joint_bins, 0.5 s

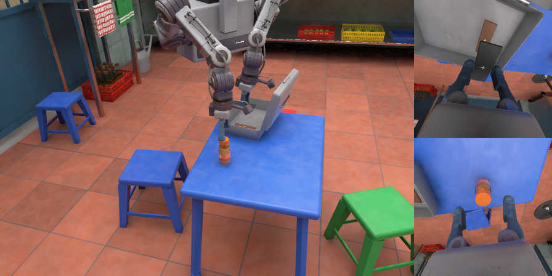R joints 130 18 21 102 31 -28 -62, 408 -229 592, 0 0 -100, 73 -69 0, 68. L joints 131 -17 45 108 15 -27 69, 262 -37 583, -15 -10 -98, 54 -84 0, 30. Torso joints 162. Base. Camera 1209 -739 1178, -74 41 -54, 51 86 -5

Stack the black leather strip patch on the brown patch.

128 128 128 128 128 128 128 241 62 133 132 99 175 154 90 90 128 128 128 128
